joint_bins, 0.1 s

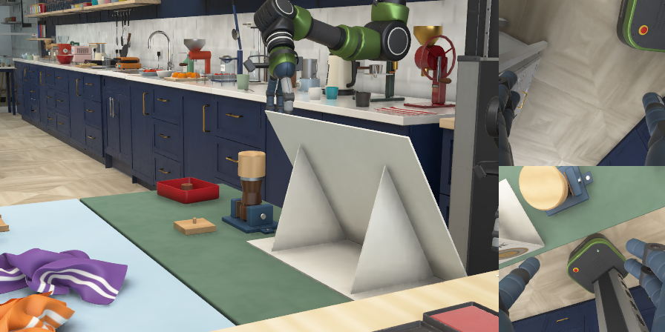R joints 19 3 103 37 -90 116, 501 -298 1033, 0 0 -100, -64 -76 0, 90, tips 0 -54 145, 12 53 146, -12 53 147. L joints 0 19 50 0 -109 0, 477 221 849, 0 0 -100, -100 0 0, 126, tips 0 75 145, 12 -74 147, -12 -74 147. Torso joints 830. Base. Camera 1747 592 1204, -77 -61 -18, -62 79 0

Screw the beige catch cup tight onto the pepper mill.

done
